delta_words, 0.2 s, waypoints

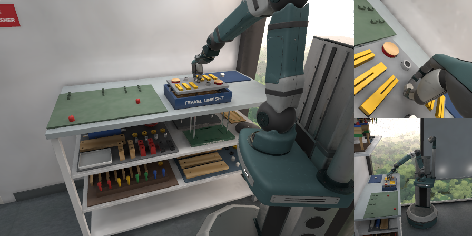R 103 358 1041, 1 100 3, -43 -3 90, 3, tips 15 34 124, 16 61 125, 7 45 63. Base. Camera 460, 0 49 87, 100 -1 0

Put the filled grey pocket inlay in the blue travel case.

R down 8 near 1 tipaway 0 close 3t503525490i505477490m500500500 B500500500
